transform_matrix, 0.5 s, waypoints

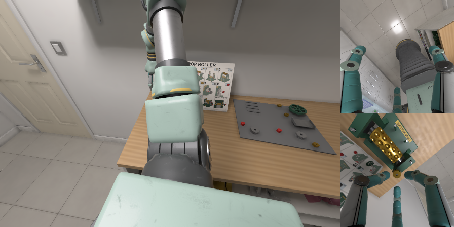R 225 -689 206, 0 1 -100, 95 30 0, 38, tips 0 -27 146, 23 14 146, -24 13 146. L 452 10 433, 0 0 -100, 0 -100 0, 142, tips 0 82 147, 71 -41 147, -71 -41 147. Base. Head -80 42. Camera 40 -86 580, 13 -73 -67, -98 -18 0
right matrix: -0.305 0.953 -0.001 0.225 0.952 0.304 0.014 -0.689 0.013 0.004 -1.000 0.206; gripper: 0.038; thumb: 0.000 -0.027 0.146; index: 0.023 0.014 0.146; middle: -0.024 0.013 0.146
left matrix: 1.000 0.000 -0.002 0.452 0.000 -1.000 0.002 0.010 -0.002 -0.002 -1.000 0.433; gripper: 0.142; thumb: 0.000 0.082 0.147; index: 0.071 -0.041 0.147; middle: -0.071 -0.041 0.147
base: 0.000 0.000 0.000
head: -1.394 0.734

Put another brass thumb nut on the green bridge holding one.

right matrix: -0.039 0.999 -0.009 0.029 0.999 0.039 -0.003 -0.713 -0.003 -0.009 -1.000 0.196; thumb: 0.000 -0.026 0.146; middle: -0.023 0.013 0.146
head: -1.392 0.734
